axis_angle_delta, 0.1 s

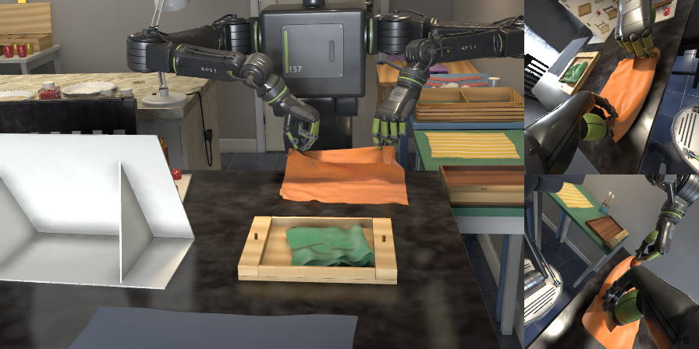R 348 -7 990, 0 0 -100, -21 98 0, 0, tips 17 35 123, 24 46 124, 5 40 121, -10 43 56, -22 42 51. L 347 194 998, -12 -1 -99, -80 59 9, 0, tips 17 -58 118, 24 -64 125, 4 -33 117, -10 -43 56, -22 -42 51. Base. Camera 1834 127 1482, -92 -15 -35, -14 99 -4

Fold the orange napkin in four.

right position: 2.3 0.1 0.4; rotation: -0.05 -0.92 0.39 3.8; gripper: 0.0; thumb: 0.2 2.7 -1.3; index: -0.6 -1.5 -0.8; middle: -0.1 -0.9 -0.6; ring: 0.0 0.0 0.0; little: 0.0 0.0 0.0
left position: 2.6 0.0 0.7; rotation: 0.08 -0.77 0.64 8.6; thumb: 0.3 -1.7 -1.1; index: -0.3 1.5 -0.5; middle: 0.0 0.1 0.0; ring: 0.0 0.0 0.0; little: 0.1 0.1 0.0
base: 0.0 0.0 0.0
